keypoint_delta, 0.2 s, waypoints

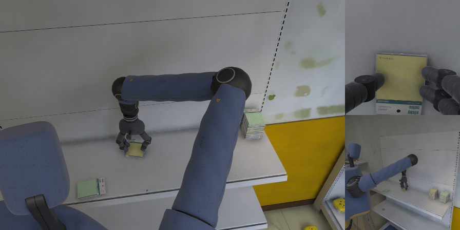R -180 1052 937, 0 100 0, -99 0 13, 52, tips 0 -38 176, 15 37 178, -15 37 178. Base. Camera 1082, 0 67 74, 100 1 0

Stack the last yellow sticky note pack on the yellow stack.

R500494500486499502515500499t500509498i500493499m500494499 B500500500
